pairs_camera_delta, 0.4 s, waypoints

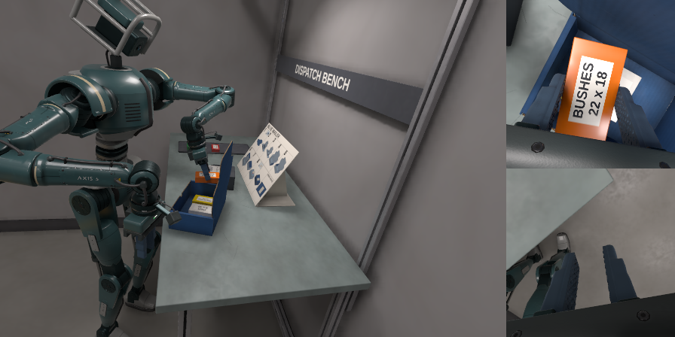R -276 206 705, -16 90 41, -20 38 -90, 26. L -182 20 1091, 20 86 48, 18 45 -88, 52. Base. Camera 648, 14 -90 -41

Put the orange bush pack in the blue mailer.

R: position x=-1 y=+1 z=+1 | L: position x=-14 y=+64 z=-75 rotation rx=-2.1 ry=+11.4 rz=+5.1 grip=-7 | base forward=+0 left=+0 turn_left=+0.0
